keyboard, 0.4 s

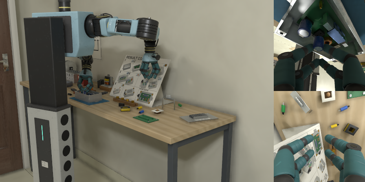R 71 280 1693, 0 100 0, -86 0 -51, 22, tips 19 -19 131, 19 19 131, -19 19 131, -19 -19 131. L -335 394 1875, -5 84 -55, 100 3 -3, 14, tips 18 13 129, 19 -17 130, -19 -4 130, -19 5 130. Base. Camera 461, 0 21 98, 100 1 0

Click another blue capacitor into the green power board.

R> x1 L> f3 s1 x14
